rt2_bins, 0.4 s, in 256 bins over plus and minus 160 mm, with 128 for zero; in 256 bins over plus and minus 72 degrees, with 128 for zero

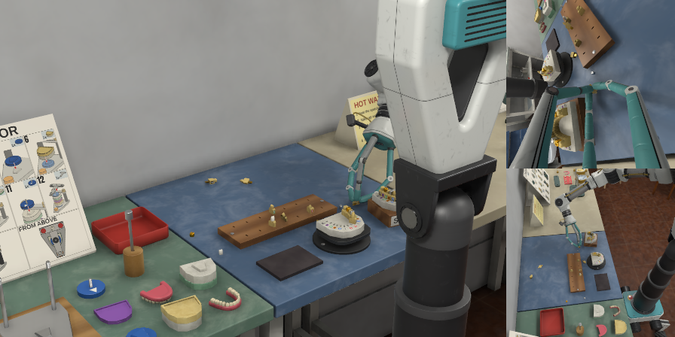R 486 -280 21, -29 68 -67, 27 -62 -74, 1, tips 0 0 197, 10 5 199, -10 1 198. Base. Camera -753 878 869, 74 -52 -42, -58 -82 -1

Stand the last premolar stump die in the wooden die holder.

0 127 129 129 128 128 128 255 128 128 128 129 127 128 128 128 128 128 128 128
